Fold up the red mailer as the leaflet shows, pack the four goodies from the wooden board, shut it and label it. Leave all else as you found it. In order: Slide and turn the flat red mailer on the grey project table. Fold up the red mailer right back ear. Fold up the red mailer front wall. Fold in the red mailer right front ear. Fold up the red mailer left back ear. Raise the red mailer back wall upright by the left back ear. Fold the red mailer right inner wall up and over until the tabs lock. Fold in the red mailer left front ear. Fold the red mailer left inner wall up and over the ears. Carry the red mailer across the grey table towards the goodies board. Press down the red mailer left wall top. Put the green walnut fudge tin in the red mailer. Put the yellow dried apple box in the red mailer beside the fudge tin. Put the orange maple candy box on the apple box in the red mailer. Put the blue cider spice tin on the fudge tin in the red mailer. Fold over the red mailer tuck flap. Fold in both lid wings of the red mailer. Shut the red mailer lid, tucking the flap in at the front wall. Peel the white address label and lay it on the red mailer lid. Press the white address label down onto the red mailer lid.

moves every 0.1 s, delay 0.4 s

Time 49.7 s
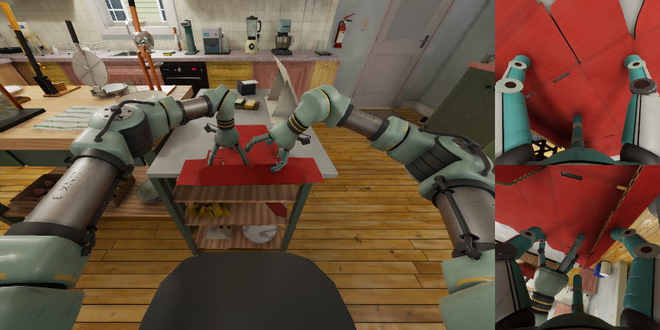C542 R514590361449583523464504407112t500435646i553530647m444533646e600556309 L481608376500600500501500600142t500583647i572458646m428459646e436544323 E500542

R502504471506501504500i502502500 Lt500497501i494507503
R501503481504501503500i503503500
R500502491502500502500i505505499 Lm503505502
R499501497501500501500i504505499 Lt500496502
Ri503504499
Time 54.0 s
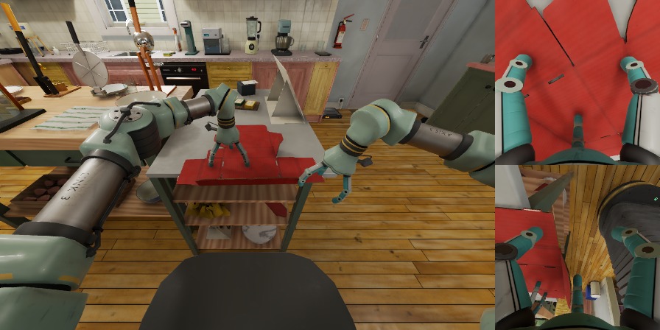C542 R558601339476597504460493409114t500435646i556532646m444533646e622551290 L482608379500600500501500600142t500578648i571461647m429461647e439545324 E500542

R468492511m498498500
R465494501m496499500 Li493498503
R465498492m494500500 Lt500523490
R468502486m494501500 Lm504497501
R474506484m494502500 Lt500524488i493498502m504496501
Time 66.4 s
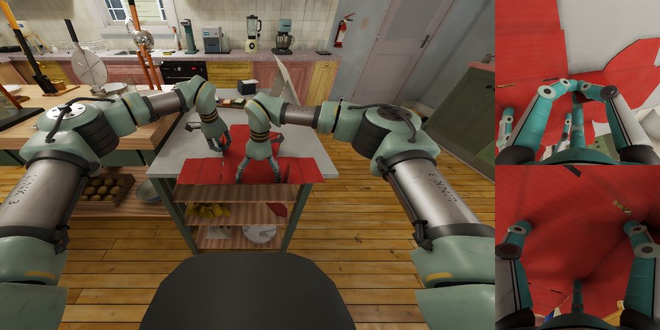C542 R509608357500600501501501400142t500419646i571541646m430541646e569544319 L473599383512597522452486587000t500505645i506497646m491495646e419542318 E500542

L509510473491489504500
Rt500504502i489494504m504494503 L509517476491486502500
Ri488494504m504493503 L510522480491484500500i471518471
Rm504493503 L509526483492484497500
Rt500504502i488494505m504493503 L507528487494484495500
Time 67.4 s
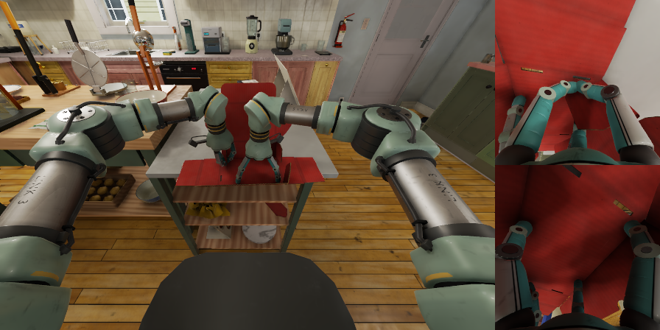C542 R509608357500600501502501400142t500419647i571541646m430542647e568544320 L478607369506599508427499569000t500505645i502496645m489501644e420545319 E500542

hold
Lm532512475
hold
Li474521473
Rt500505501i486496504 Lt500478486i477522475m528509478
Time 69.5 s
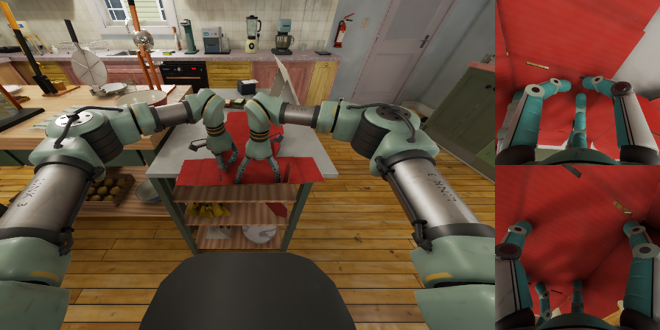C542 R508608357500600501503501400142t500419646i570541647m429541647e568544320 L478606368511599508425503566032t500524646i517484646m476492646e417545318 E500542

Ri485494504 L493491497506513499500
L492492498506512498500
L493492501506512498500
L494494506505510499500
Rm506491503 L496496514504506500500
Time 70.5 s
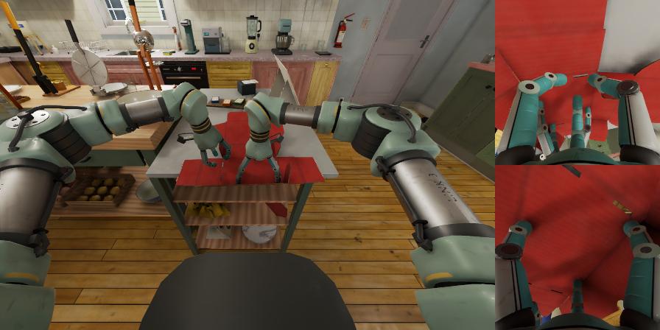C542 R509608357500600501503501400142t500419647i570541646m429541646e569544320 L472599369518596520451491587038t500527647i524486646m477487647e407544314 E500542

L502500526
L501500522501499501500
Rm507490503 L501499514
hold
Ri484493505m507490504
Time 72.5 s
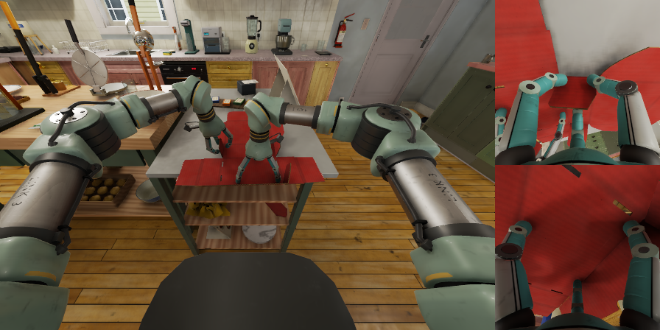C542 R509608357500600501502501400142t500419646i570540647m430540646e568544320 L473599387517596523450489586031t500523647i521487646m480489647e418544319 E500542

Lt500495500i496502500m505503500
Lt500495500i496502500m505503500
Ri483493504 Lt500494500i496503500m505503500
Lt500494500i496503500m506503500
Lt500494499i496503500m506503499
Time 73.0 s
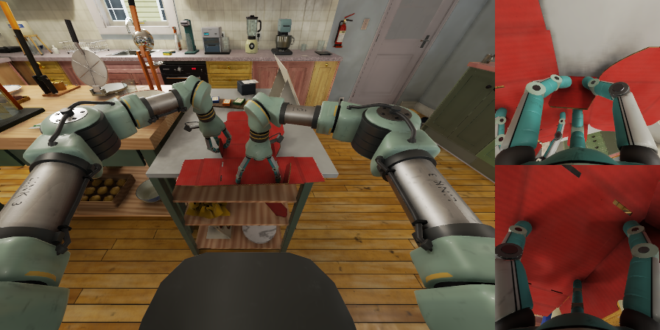C542 R509608357500600501502501400142t500419646i570541647m430540647e568544320 L473599387517596523450489586017t500516647i516491647m487493647e418544319 E500542

Lt500493499i495502500m501501499
Lt500493499i495502500
Ri483493505 Li495503500
Li495503500
Lt500491495i492505494m512507493
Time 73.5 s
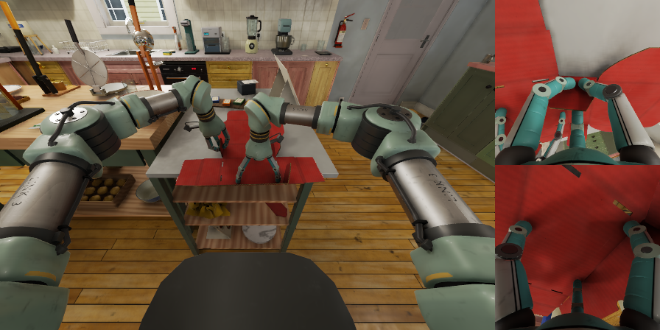C542 R509608357500600501502501400142t500419647i570541646m430540647e568544320 L473599387517596523450488586005t500510648i510495647m491494648e418544319 E500542

Lt500481488i479512483m525514483
Lt500472480i470518471m534520470
Lt500472479i469518470m535521468
Ri483493506m510491504
hold
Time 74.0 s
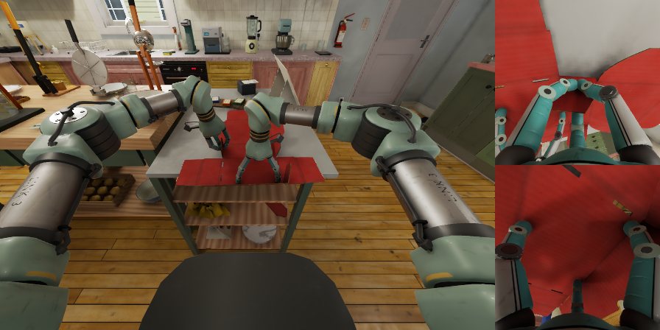C542 R509608357500600501502501400142t500419646i570541646m430540647e568544320 L472599387517596523450489586000t500506647i506496646m491494647e418544319 E500542

Ri482493506 Lt500473480
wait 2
L502497495499501501500
L502494490499501502500
L503493484499500503500
Rt500505502 L504494481499498504500
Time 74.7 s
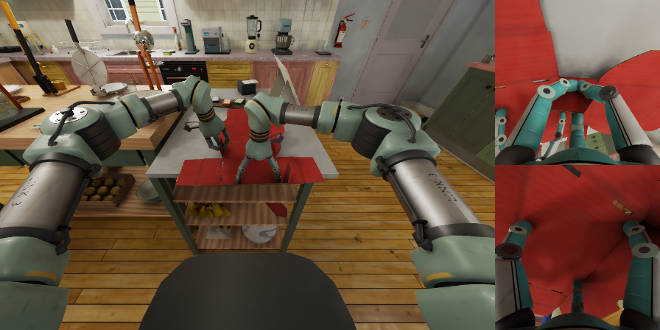C542 R509608357500600501502501400142t500419647i570541647m430541647e569544320 L472599387517596523450488586000t500505646i506497646m492494647e418544319 E500542

Rm510490504 L505495478498496505500
Ri482492505 L506497478498494505500
L507500478497491504500
L508503478497488503500
L508505479497485501500i470517472
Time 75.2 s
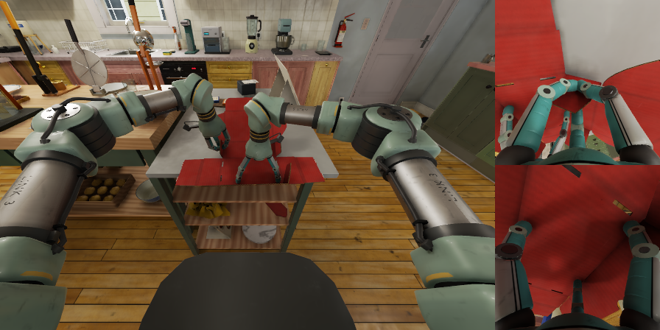C542 R509608357500600501502501400142t500419647i570541647m430541647e569544319 L473597382512597523450486585000t500505646i505497645m491495647e417541318 E500542

L509508480497483499500
L509509482497483497500
L508509483497484496500
L506506488498489496500
hold
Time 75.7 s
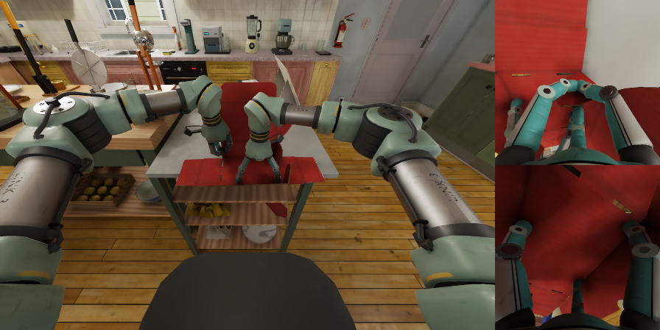C542 R509608357500600502502502400142t500419647i570540647m430541647e569544319 L475598374504597523437485576000t500505646i505497645m490497647e417539317 E500542

hold
Ri482493504
hold
R502515500
R502513500i482493505 L502504495
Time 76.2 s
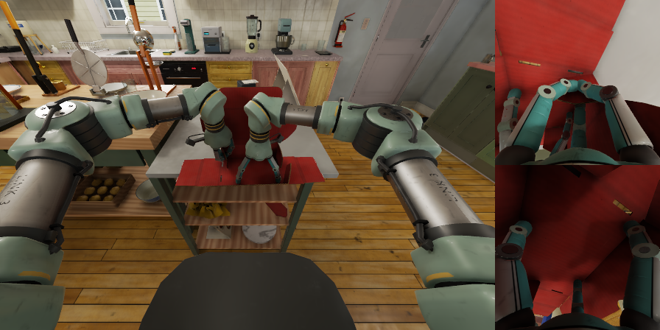C542 R509608357500600502502502400142t500419647i570540647m430541647e569544319 L477600370504597523424488564000t500506647i505498645m489500647e416541317 E500542

R503510499 L502504496
R503507499i483493505 L502505497
R503505499m509490504 L501505498
R502505500 L501505500m537515469
R501505501499503500500t500505502i486494504 L501505502499501500500
R501506503500504500500m508493503 L501504504499502500500
R501506504i489495504m508494503 L500504505499502500500
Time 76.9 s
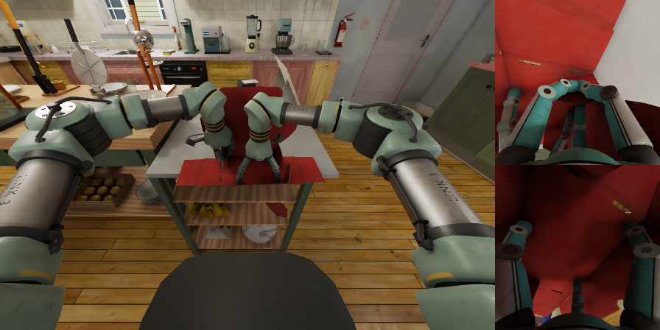C542 R509607356500600501502501400142t500419647i568540647m430539647e569544319 L477600370504597522424489564000t500505646i505497645m489500647e416541317 E500542

R501506505500503500500t500502501i490496503m507495502 L500504507499502500500
R501507505500503500500i492496503m506495502 L500504507499502500500
R501511504m504496502 L500505506
R501515503t500498499i494496502 L499506503500501500500
R502516502500502500500i495496502m501496501 L499506502
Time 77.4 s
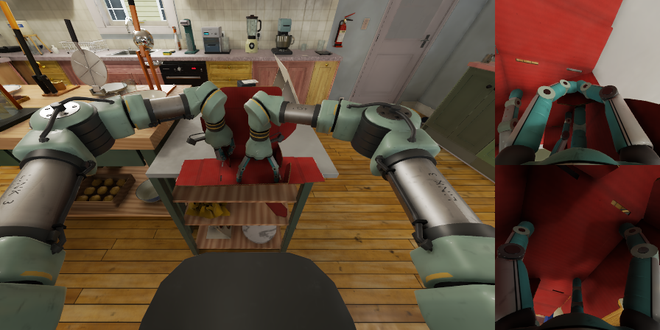C542 R509607357500600500500500400138t500422648i565539648m433538648e568544320 L477600372505598521425490565000t500504646i503496645m488499647e418541318 E500542

Rt500496499i496496502m500496501
Rt500496498i497496501m499496500
Rt500496498i498496501m498496500
Ri498497501m497496500
Rt500497499i499497501m497496500 L499506502
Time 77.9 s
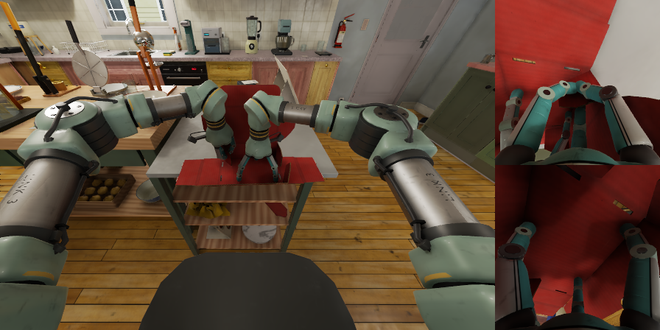C542 R508607359500600500498500400137t500423648i565540648m435539648e567544321 L477600373505598521426489567000t500504645i502495644m487499647e419541319 E500542

Ri500497501 L499508498498497499500
Rt500498500m497497500 L500510494497494499500
Rt500499500i501497500 L500513491495492498500
Ri502497500m497497499 L501515489494493498500
Rt500499500m497498499 L502519489491495497500t500474481
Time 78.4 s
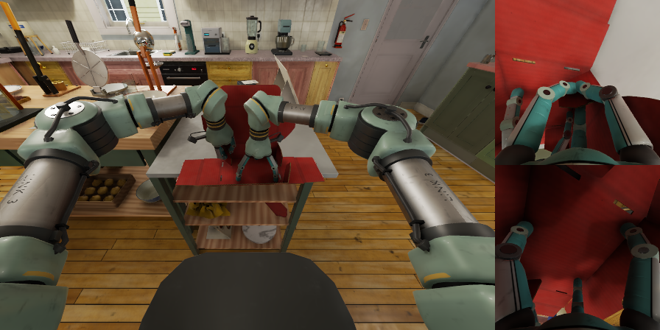C542 R509608359500600499497499400141t500420647i566540648m432539648e566544321 L478600373505598521426490567000t500504645i502494644m487499647e419541319 E500542

Ri503497500 L502523489490498497500
Rt500499500i503497500 L502527490491499497500m538512471
L501530491
Ri504497500 L500531493
Rt500498499 L498531494
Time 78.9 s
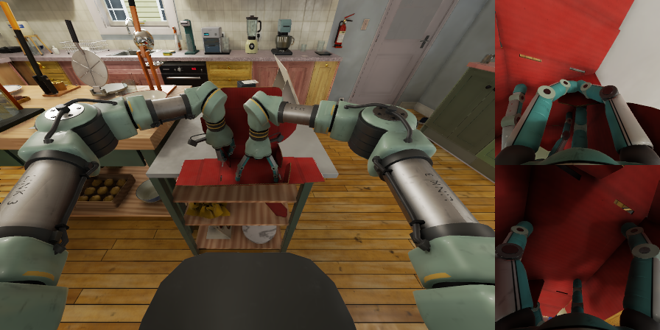C542 R508608359500600500497500400142t500420647i567540647m431540647e567544320 L478601371507598516420496560000t500505646i504497645m487504645e418543319 E500542

Ri504497500m498498500 L498531495
L497530495
Rm498499500 L497526496
L497525495495498501500
L497525495495498501500
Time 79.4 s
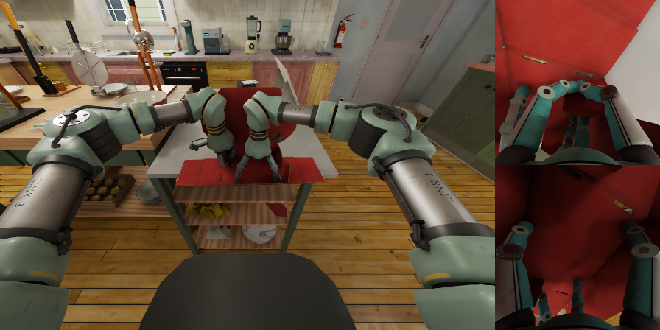C542 R508608359500600501497501400142t500420647i570540647m430539646e567545320 L479606370509599512421500561002t500504645i504496645m485508644e418547319 E500542

Ri501498500m498500500
hold
R502513501t500503500i498498499m502499500
R501506501t500511500i490495500m510495500 L497524496
R501496500t500512500i489494500m511495500 L497522498
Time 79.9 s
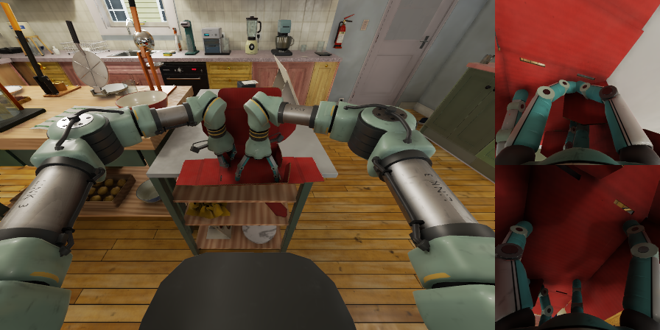C542 R508608359500600500497500400142t500420647i571540647m430539647e567545321 L479607370509599512421500561001t500503645i504495645m485507644e418547320 E500542

R500484500t500513501i487493502m513494501
R500471500t500509501i493497501m506497501 Lm540507473
R500456500t500504500i495498500m505498500 Lt500476483
R502448501t500503502i486492502m514492502
R509452500498504503500t500495500i499499500m502499500
R518463498495509506500t500500499i501501499m499501499
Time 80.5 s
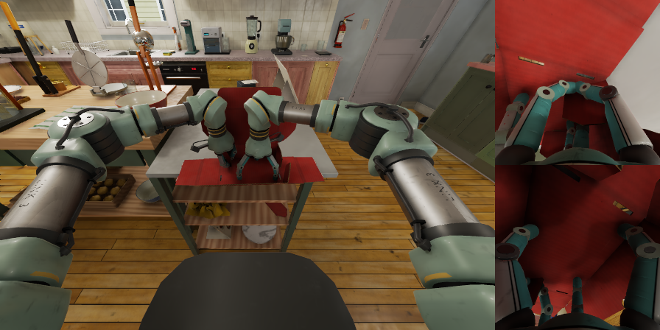C542 R508605358500600500497500400121t500432647i560534647m440534647e567541319 L479607370509599511421500561001t500502644i503494645m486507644e418547319 E500542

R527479494493514509500t500508500i491495500m509495500
R531492492492516511500t500502499i502501499m498501499
R533500490491517511500
R533503490491517511500t500497499
R532503490491517511500m497502500e543525488
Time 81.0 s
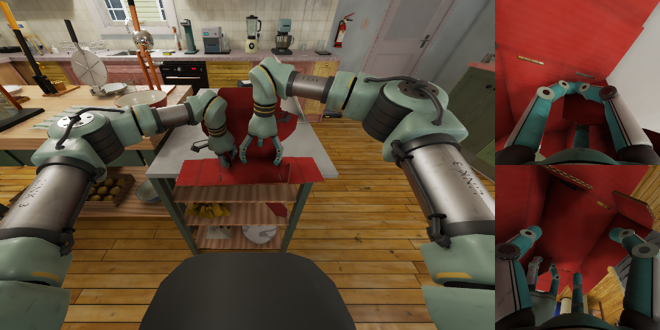C542 R513586358495600497491497400112t500434647i554532647m446532647e572532316 L479607370510599512421500561001t500502644i503494645m486507644e419547319 E500542

R532504490491518512500e542525486
R532503490491518512500e542526483
R532503490491518512500e540521480
R532503490491517511500e538520478
R532505490491517511500e537522476
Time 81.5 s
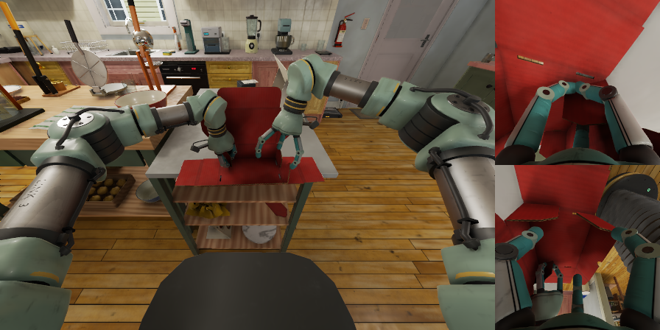C542 R527586353476596489467481408113t500435646i556532646m444532647e592541311 L479607370509599512421500561001t500502644i503494645m486507644e418547319 E500542

R532505490491517511500
R532507490491518511500
R532511490491518511500
R532513490492517511500
R532516491492517512500
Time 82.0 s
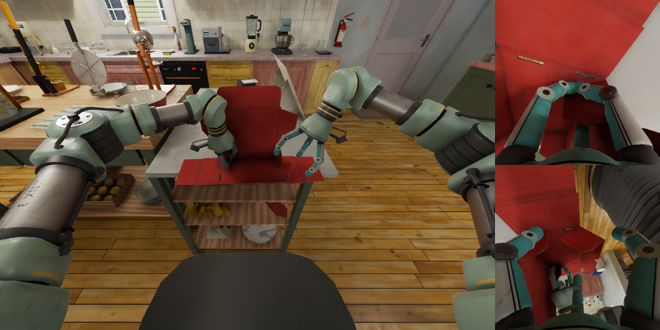C542 R541587348455588486449461423114t500435646i556532646m444533647e610550301 L479607370509599512421500561001t500502644i503494645m486507644e418547319 E500542

R532518491492517512500
R532521491491517511500
R532522490491518511500
R532522490491518511500
R532522490492518512500
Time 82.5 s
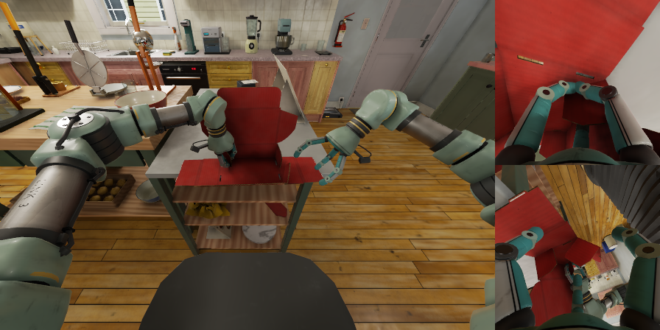C542 R555593344437577490439443445114t500435646i556532646m444533647e624560286 L479607370509599512421500561001t500502644i503494645m486507644e418547319 E500542

R532522491492517512500
R531523491491517511500
R528528492492516510500
R523535493493515509500
R511543495495510506500
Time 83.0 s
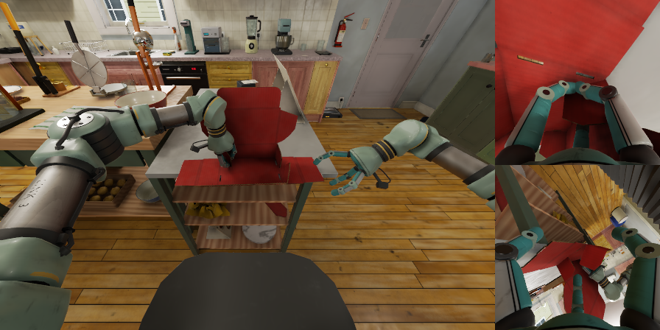C542 R569602340422563500440426470114t500435646i556532646m444533647e633568270 L479607370509599512421500561001t500502644i503494645m486507644e418547319 E500542

R499545499
R482534503499501501500
R471516506500501500500
R469492506505502497500
R474473505510503493500
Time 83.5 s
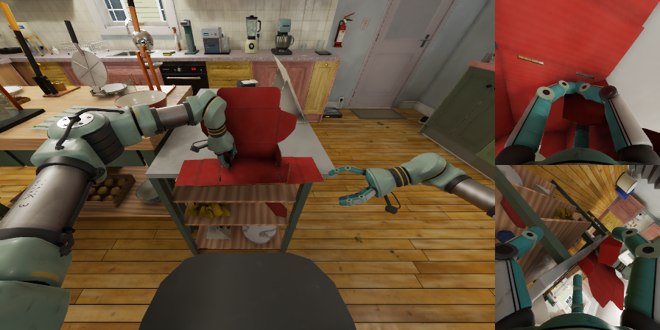C542 R579617337415552512447416491114t500435646i556532646m444533647e635574262 L479607370509599512421500561001t500502644i503494645m486507644e418547319 E500542

R479461504514505490500
R478458504516506488500
R474462505518507488500
R470467506518507488500
R465472509517509488500
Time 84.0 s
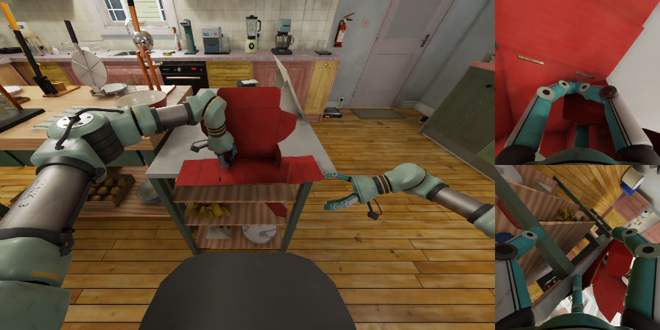C542 R569619339418555518443419487113t500435646i556532646m444532647e635573262 L479607370509599512421500561001t500502644i503494645m486507644e418547319 E500542

R461475511515511489500
R455481509513512493500m500502499
R452487504511513497500
R457494500507512501500
R465498498503511503500m500503500e489512520
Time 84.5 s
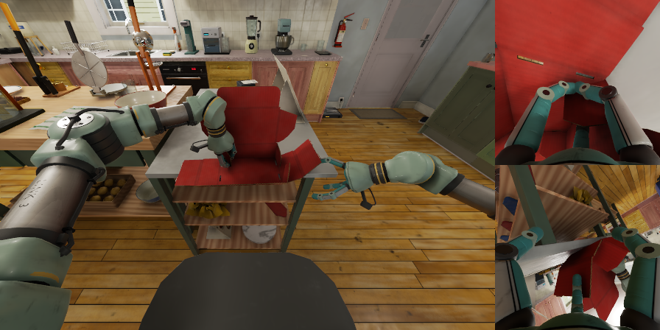C542 R558604343433561542427436476113t500435646i556532646m444531647e636567262 L479607370509599512421500561001t500502644i502493645m485507644e418547319 E500542

R479500498500507503500e492508513
hold
hold
hold
hold
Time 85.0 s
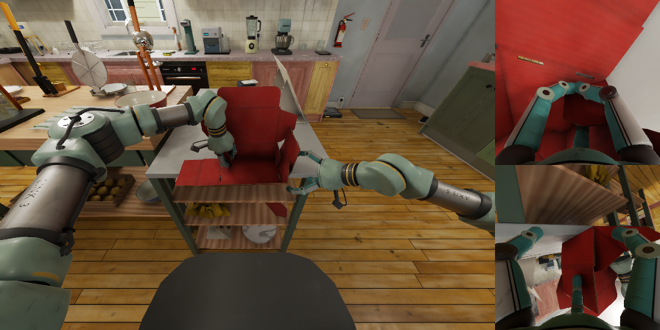C542 R540600345443557560422440482114t500435646i556532646m443532646e631571271 L479607370509599512421500561001t500502644i502493645m485507644e418547319 E500542

hold
R498500500m502501501
R498500499
hold
hold
R498499500500500500500m502500500
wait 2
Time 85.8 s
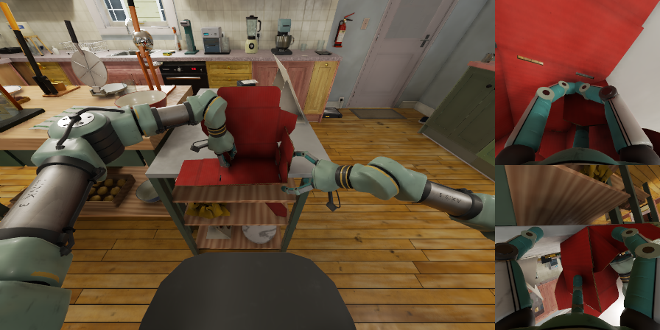C542 R539600344444556560422440484114t500435646i556532646m443533647e631572272 L479607370509599512421500561001t500502644i502493645m485507644e418547319 E500542

R496492503501503501500t500503500i496498500m503499500 L495523496
R493486506502506502500t500512500i489494500m510494500 L496525497
R490482513504505501500i489493500m510494500e489510514
R489484518504501499500t500508500i500501500m510495500
R489489518502493496500t500504500i504503500m510495500
R489493513500487493500t500504500m505498500
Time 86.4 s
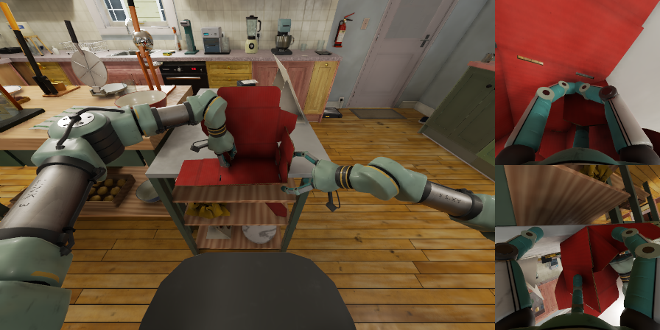C542 R539599345444555562422439485109t500437646i554531646m446531647e630572273 L479607370509599511421500561001t500502644i502493645m486507644e418547319 E500542

R489495509498482492500t500505500m505498500
R489497507497481492500
R489499507494481494500t500505500
R489501507491481496500t500502500i495498501m504500500
R489502507488484494500t500506499i488495500m508498499
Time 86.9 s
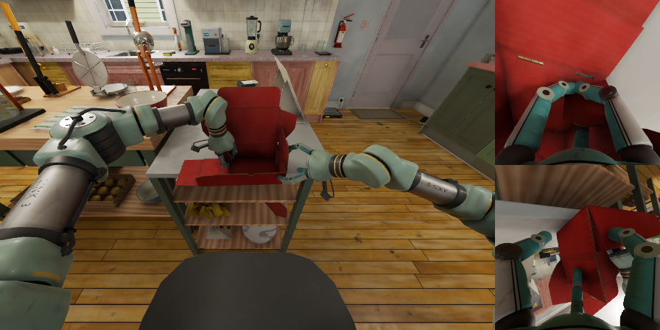C542 R535593351443556560421443478089t500450646i554529646m460522647e627571280 L479607370509599511421500561001t500502644i502493645m486507644e419547320 E500542

R490502506486488491500t500507499i487494500m509498499
R491502505485493487500t500508499i487494500m509497499
R493503504484495485500t500508499i488494499m511497499
R494503504485496483500t500495501i491496500m492508502
R495504504486496482500i491497500m489510503
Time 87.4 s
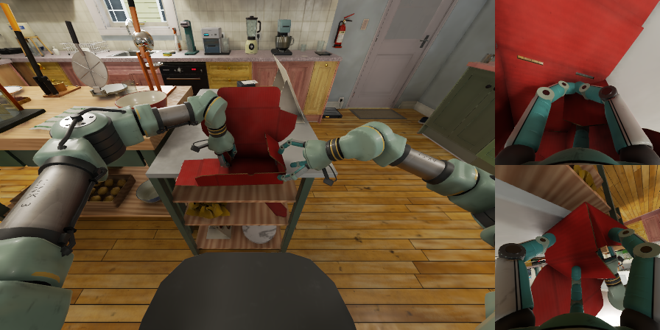C542 R531593353435566536424446463075t500457646i549527647m466517645e621566289 L479607371509599511421500561001t500502644i502493645m486507644e419547320 E500542

R495503504488495481500m487511502
R495503505489493481500i493498499m491506501
R495503505490490483500
R495504504491487484500i493498499m498500500
R496504503492487485500i493497499m501498500
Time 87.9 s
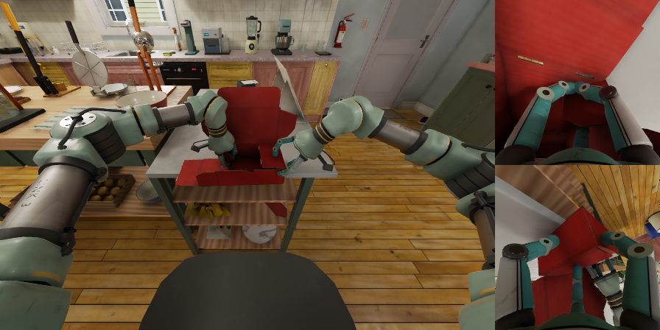C542 R529594354450585515416457467073t500457646i540523647m463523647e610555302 L479607370509599511421500561001t500502644i502493645m486507644e419547320 E500542

R496504503494488487500m503497500
R498503503496492491500m505497500
Ri494495499m506496500
Rm506496500
Rm506496500
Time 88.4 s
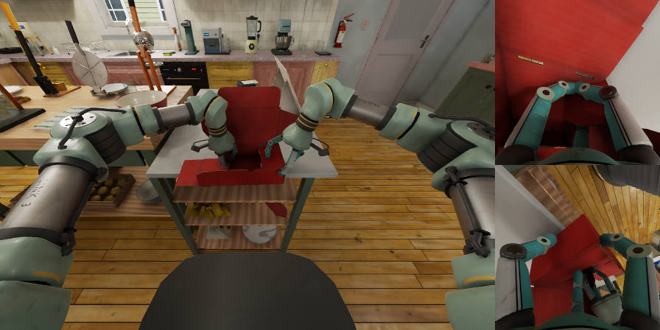C542 R528595355471595496414472457078t500456647i539524647m456526647e595545311 L479607370509599511421500561001t500502644i502493645m486507644e419547320 E500542

Ri494494499m506496500
Rm506496499
R501502501500498498500t500505500i498497500
R501502498502492495500i500498500
R501503495504485493500t500505500i500499500m504497500
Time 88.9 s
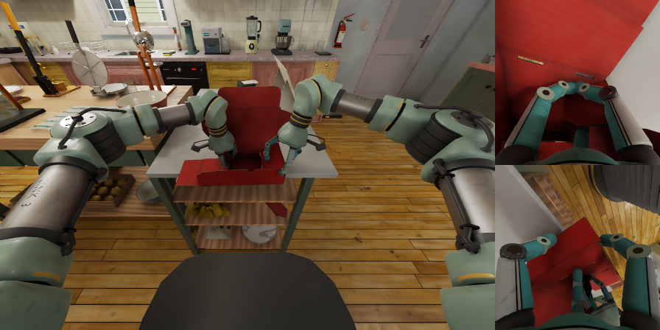C542 R528595355476597492416475453075t500456647i538524647m459524647e593543312 L479607370509599511421500561001t500502644i502493645m486507644e419547320 E500542

R501505493505480492500t500505500i500499500
R502507492505479492500t500505500m504498500
R502508493505479491500t500505500m501500500
R502507494505479491500t500505500
R503507498505478491500t500505500
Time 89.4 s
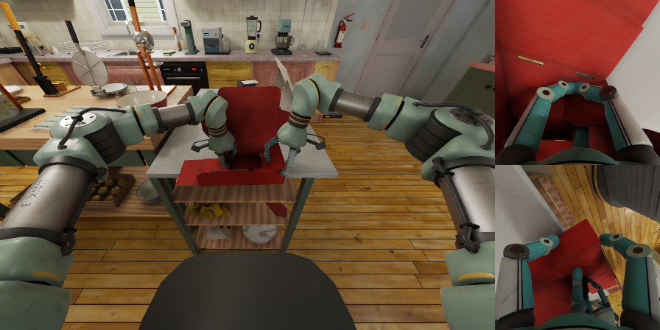C542 R528596354481598493421481442070t500461647i539523647m461522646e592541312 L479607370509599511421500561001t500502644i502493644m486507644e419547320 E500542

R503507502505480492500t500505500m501501500
R502508506504485494500t500505500m501501500
R500509508502491497500t500505500m501501500
R499510507t500505500
R498509505500499499500t500505500
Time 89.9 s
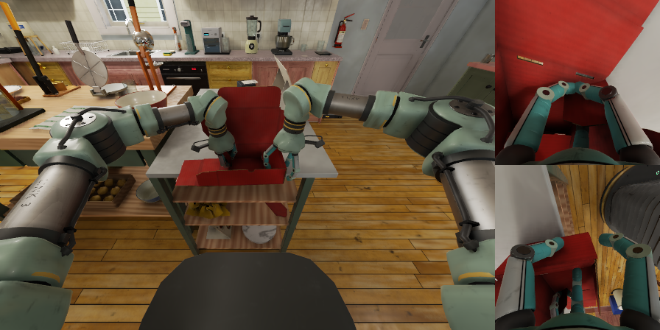C542 R530599351496600498443496418065t500469647i539523647m460522647e589537312 L479607370509599511421500561001t500502644i502493644m486507644e419547320 E500542

R499506503t500505500
R500504502t500505500
R501502502t500505498i492495499m508494499
R501502501
R501502501t500504498i492495499m509494499
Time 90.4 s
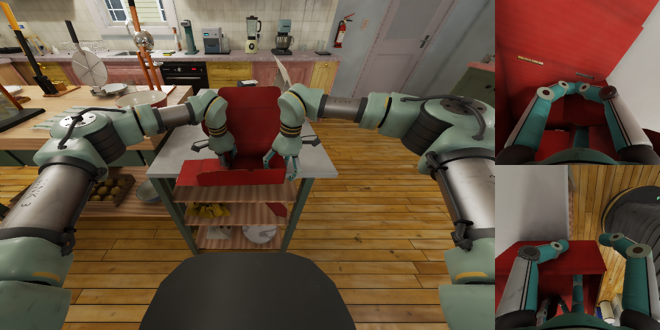C542 R530602354500600500452500412060t500477647i539523647m460524646e587538313 L479607370509599511421500561001t500502644i502493644m486507644e419547320 E500542

R501501501t500504499i495497499m509494499
R501501502t500505499i495497499m509494499
Rt500506499i494497499m510493498
R500501502t500507498i494496498m510493497
Rt500508498i493496498m511492497
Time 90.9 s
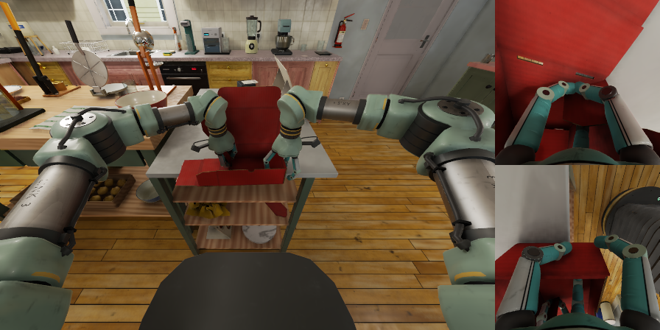C542 R531603354500600500452500412047t500482645i531518646m464522646e588539313 L479607370509599511421500561001t500502644i502493644m486507644e419547320 E500542

Rt500508497i493496498m511493497
R499501501t500509497i493496498m511493497
Rt500510496i494496498m511492496
R499501500t500511496i494497498m512491496
Rt500511495i495497498m514489495
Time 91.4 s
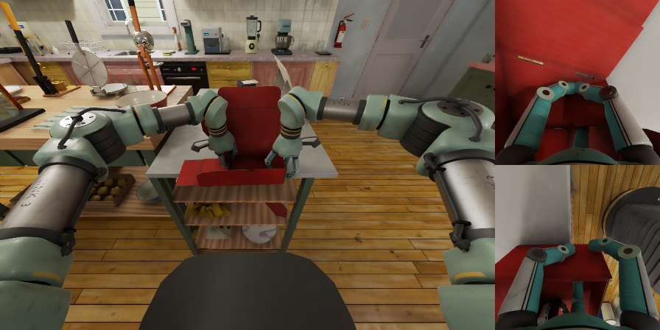C542 R531603354500600500452500412030t500488645i522513643m472517645e588539313 L479607370509599511421500561001t500502644i502493644m486507644e419547320 E500542

R499502499t500512494i495497498m515488494
Rt500513494i495497498m517487493
Rt500514493m517487493
R498503499i496498498m517486492
Rt500515492m518485491
